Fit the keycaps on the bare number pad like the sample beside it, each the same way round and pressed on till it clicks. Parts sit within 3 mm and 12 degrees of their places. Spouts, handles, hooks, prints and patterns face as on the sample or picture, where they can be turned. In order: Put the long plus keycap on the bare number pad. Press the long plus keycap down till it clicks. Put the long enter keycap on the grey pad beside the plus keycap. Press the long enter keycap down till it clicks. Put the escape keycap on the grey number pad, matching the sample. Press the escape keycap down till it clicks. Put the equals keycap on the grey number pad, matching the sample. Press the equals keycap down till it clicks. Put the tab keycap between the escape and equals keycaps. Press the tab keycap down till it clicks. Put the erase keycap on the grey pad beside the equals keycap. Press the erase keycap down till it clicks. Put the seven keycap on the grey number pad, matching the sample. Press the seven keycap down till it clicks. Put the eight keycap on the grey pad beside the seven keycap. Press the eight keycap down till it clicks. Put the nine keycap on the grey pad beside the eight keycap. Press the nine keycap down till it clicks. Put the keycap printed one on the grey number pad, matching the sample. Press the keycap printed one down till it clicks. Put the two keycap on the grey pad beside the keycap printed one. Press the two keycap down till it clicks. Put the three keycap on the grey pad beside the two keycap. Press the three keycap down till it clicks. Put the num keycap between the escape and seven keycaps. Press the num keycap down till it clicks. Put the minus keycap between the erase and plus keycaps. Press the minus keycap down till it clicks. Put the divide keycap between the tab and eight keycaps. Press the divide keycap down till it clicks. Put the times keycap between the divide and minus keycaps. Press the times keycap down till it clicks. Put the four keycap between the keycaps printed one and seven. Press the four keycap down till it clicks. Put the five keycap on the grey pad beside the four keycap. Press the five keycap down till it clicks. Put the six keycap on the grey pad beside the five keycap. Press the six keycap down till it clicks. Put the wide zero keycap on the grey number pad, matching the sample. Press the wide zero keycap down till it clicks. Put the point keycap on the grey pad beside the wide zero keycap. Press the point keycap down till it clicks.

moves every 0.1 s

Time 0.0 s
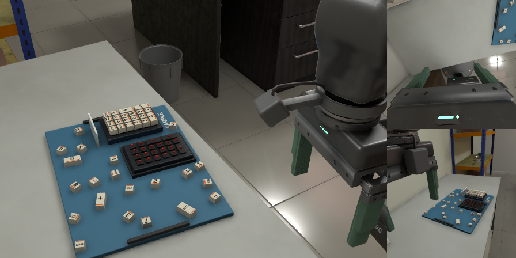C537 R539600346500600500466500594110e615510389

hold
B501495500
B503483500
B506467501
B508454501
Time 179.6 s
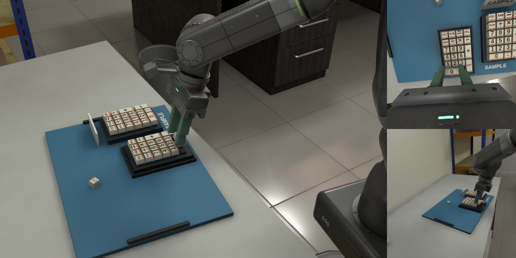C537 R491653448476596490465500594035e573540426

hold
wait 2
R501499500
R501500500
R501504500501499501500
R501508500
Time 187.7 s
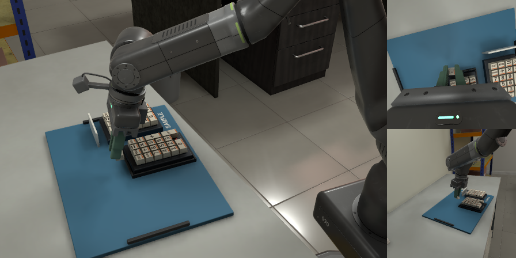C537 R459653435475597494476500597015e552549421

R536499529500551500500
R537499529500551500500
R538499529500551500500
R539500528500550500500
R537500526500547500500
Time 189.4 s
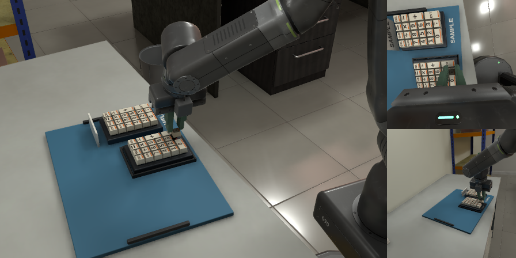C537 R490655458490597524593500537015e565542423

R501507499
R501505500
R501503500500500500510
R501501500500500500505
hold
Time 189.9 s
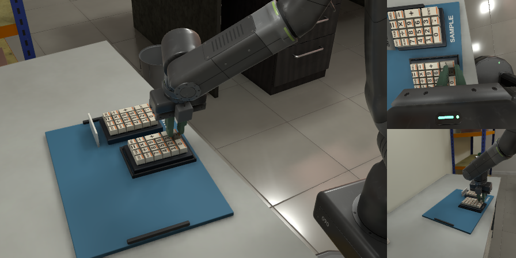C537 R490658458490597524593500537015e564543423

hold
hold
hold
hold
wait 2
R501497499
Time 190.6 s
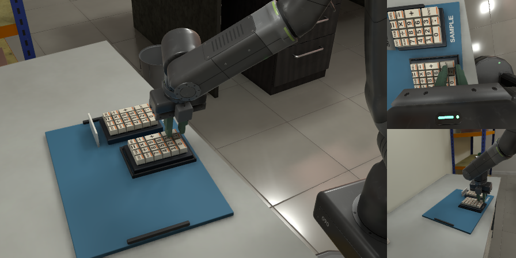C537 R490658458490597524593500537020e564543423

R501495499500500500486
R501495499
hold
hold
hold
R501502500
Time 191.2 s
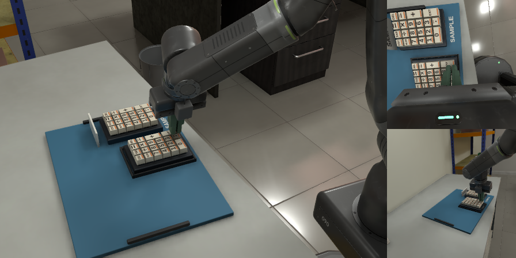C537 R490656458491597524593500537003e565543423

R501505500
R500508500
R500508500
R500511500
R500513500
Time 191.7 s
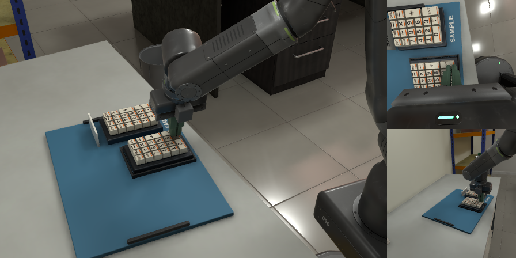C537 R490658458490597524593500537003e563543423

R500513500
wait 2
R500509500
R500505500
R501500500
R501494499500500500540
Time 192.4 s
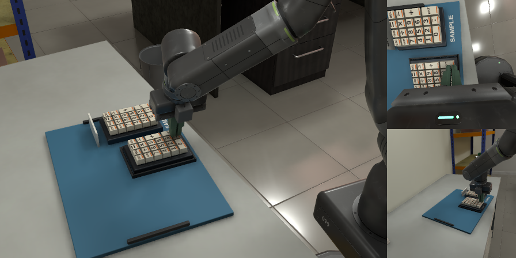C537 R490658458491597524593500537003e564543423

R501487499500500500540
R501481499500500500540
R503472499500500500540
R507462499501500500540
R511456498500500501520
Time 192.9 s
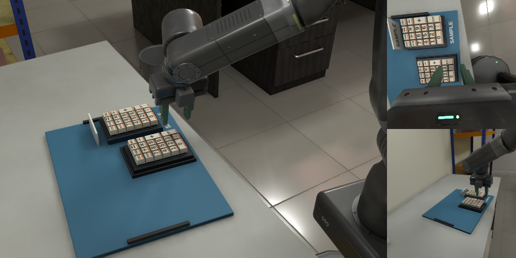C537 R491646458491597524593500537043e572540423

R514456496
R516459496
R517464496
R514474497
R509484498
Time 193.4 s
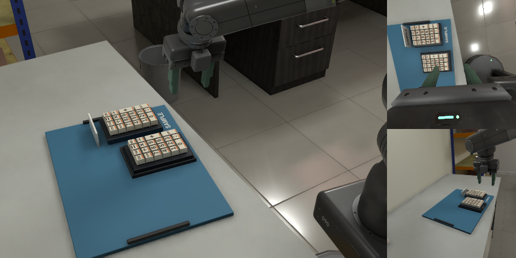C537 R499626456490597524593501537061e588536421

R504493499
hold
hold
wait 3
R500500499
hold
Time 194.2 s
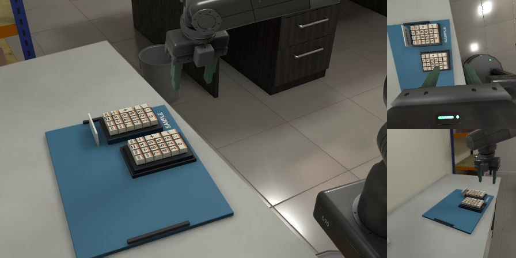C537 R500624456490597524593500537061e589536421

hold
R500499500
hold
hold
R501500500
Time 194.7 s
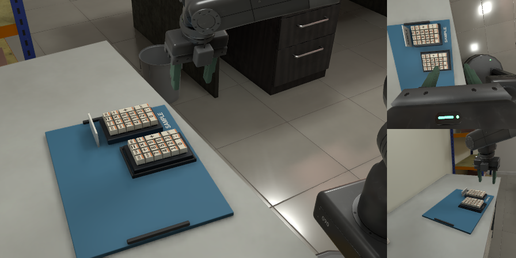C537 R499624456490597524593500537061e589536421

hold
hold
hold
hold
hold
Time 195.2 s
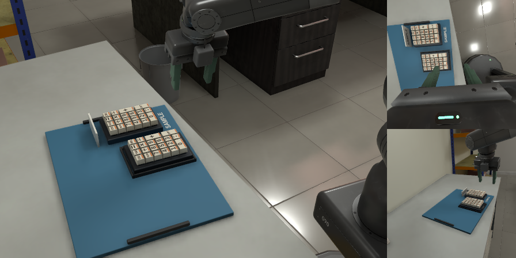C537 R499624456490597524593500537061e589536421

done
